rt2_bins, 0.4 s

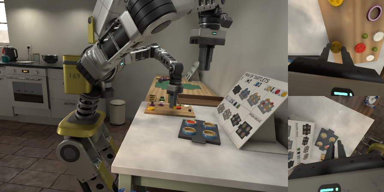R 420 -207 313, 0 0 -100, -89 -45 0, 12. L 389 165 59, 0 0 -100, 50 87 0, 36. Base. Camera 219 -833 362, 0 97 -25, 100 1 5

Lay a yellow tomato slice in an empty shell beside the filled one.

0 128 128 128 128 128 128 228 171 77 127 128 128 128 174 128 128 128
